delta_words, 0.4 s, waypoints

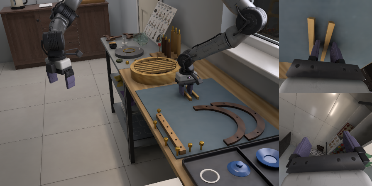R -341 471 1024, 0 100 0, 83 0 -56, 94. L 205 639 1218, 0 100 0, -96 0 -27, 32. Base. Camera 669, -2 46 89, 100 4 0

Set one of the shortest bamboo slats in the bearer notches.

R right 0 L right 1 close 32 B500500500
